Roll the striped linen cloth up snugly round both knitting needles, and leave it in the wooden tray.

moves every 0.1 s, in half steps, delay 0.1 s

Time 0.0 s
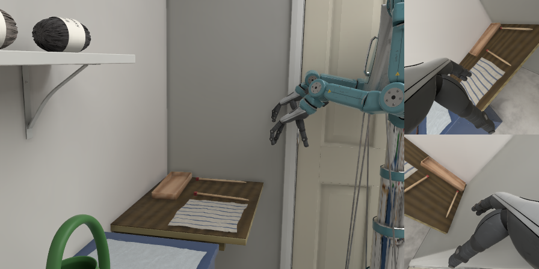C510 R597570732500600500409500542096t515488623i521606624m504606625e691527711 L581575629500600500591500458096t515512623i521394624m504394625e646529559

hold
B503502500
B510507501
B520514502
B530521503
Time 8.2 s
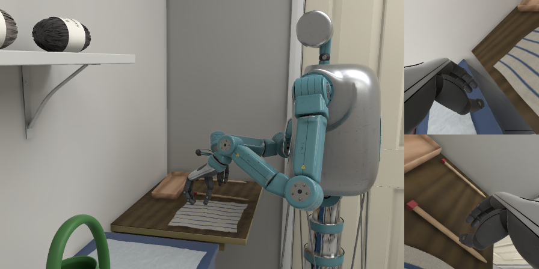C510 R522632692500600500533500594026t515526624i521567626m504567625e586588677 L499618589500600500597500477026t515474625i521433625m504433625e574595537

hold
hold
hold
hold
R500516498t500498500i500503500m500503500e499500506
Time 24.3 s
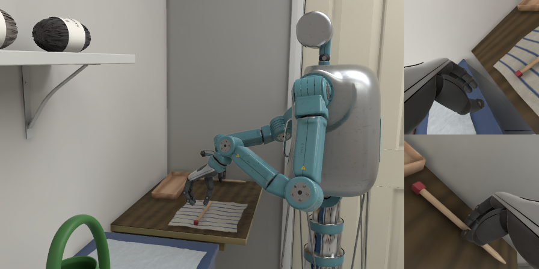C510 R524642748500600499520501598008t515535625i522558625m504558625e590577718 L499618589500600500597500477026t515474625i521433625m504433625e574595537

R486456456500480500500
R478476426500468500500e508506501
R473492407500460498500e503508492
R470498399500454500500e498510486
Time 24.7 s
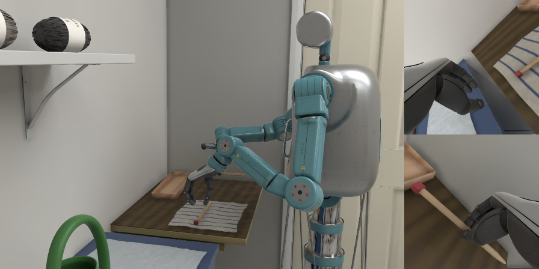C510 R520634737500600500503500600008t515535625i522558625m504558625e592577719 L499618589500600500597500477026t515474625i521433625m504433625e574595537

R469502395500452500500e495512479
R469502395500454500500e491512479
R469502395498454500500e487510476
R468500396498454500500e485506476
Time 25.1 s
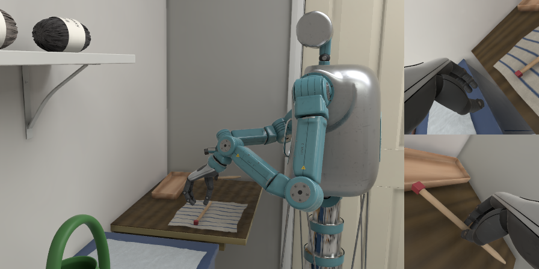C510 R514634714500600500469500595008t515535625i522558625m504558625e591580714 L499618589500600500597500477026t515474625i521433625m504433625e574595537

R468500396498454500500e482504473
R468500396500454502500e480502471
R468500396500454502500e478500469
R468500396498454500500e474498468
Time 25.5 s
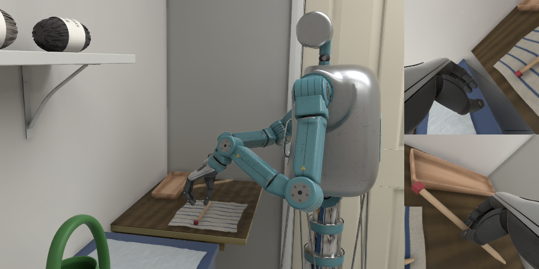C510 R508634692500600500439500579008t515535625i522558625m504558625e586580708 L499618589500600500597500477026t515474625i521433625m504433625e574594537

R470502397498454500500e473498466
R468500396500454500500e471496464
R469500395500454500500e469492459
R470502397498454500500e470490457
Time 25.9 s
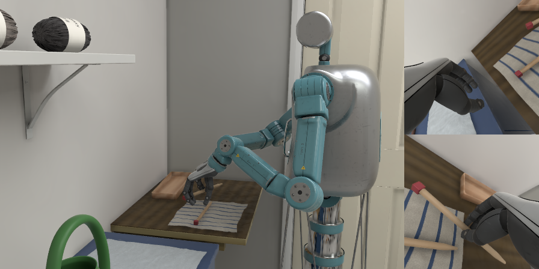C510 R502635669501600500416500554008t515535625i522558625m504558625e580579699 L499618589500600500597500477026t515474625i521433625m504433625e574595537

R473504407498458502500e474490458
R477510422500466502500e479492461
R483520447500476502500t502508497e484496467
R492530469498486500500e489494480
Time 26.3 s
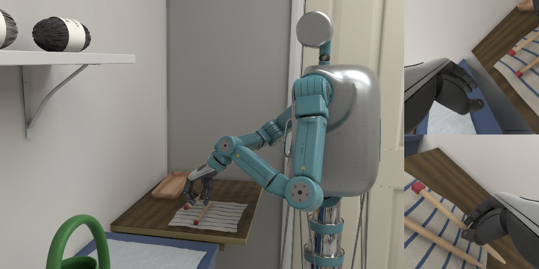C510 R497636652500600500405500530008t515535625i522558625m504558625e576578692 L499618589500600500597500477026t515474625i521433625m504433625e574594537

R498536486498494500500e489492490
R499536494e489492492
R498534500e493494493
R500528502e495496493
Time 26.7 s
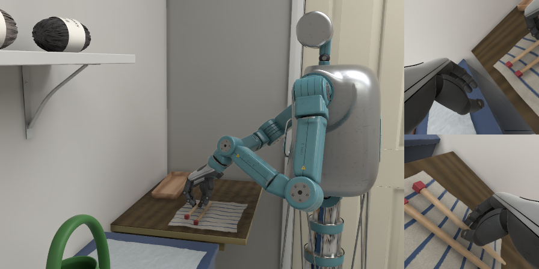C510 R496644648500600500403500524008t516535624i522558625m504557625e573576689 L499618589500600500597500477026t515474625i521433625m504433625e574595537

R502516500
hold
hold
hold
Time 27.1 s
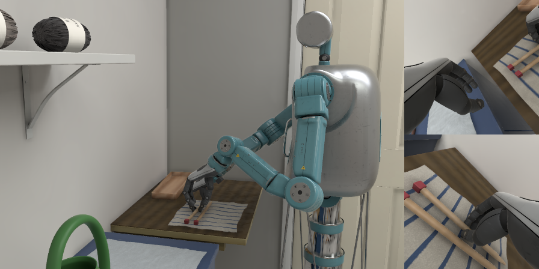C510 R496646648500600500403500524008t516535624i522558625m504557625e573576688 L499618589500600500597500477026t515474625i521433625m504433625e574595537

Rt500504499i499497499m500499499
Rt501500500i500499500m500499500
Rt500499500i500501500m500501500
Rt500499500i500502500m500502500
Rt500498500i500503500m500503500
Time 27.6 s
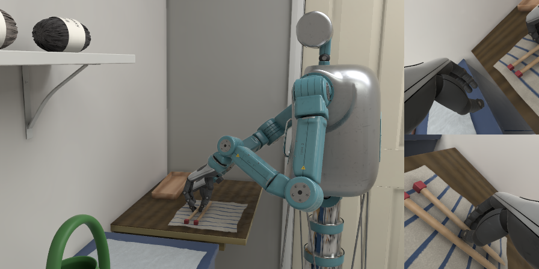C510 R496646648500600499403500524010t516533624i522559626m504558625e573576688 L499618589500600500597500477026t515474625i521433625m504433625e574595537

Rm500503500
Ri500503500m500503500
hold
R498492500t499500500 L495504505
